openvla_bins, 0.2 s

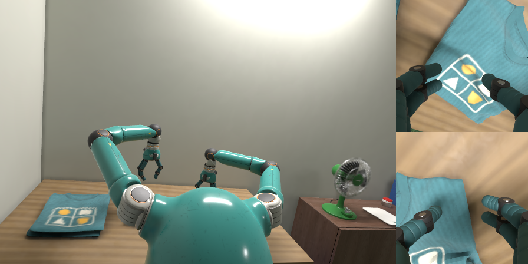R 38 345 1347, -14 97 18, 85 21 -48, 50, tips 0 -34 145, 12 33 146, -12 33 146. L -244 224 1275, -13 98 18, 82 1 57, 50, tips 0 34 145, 12 -33 147, -12 -33 146. Base. Camera 669, 14 -97 -18

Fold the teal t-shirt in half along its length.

129 133 133 127 119 125 103 128 128 128 128 128 128 128 128 128 132 124 137 126 133 130 101 128 128 128 128 128 128 128 128 128 128 128 128
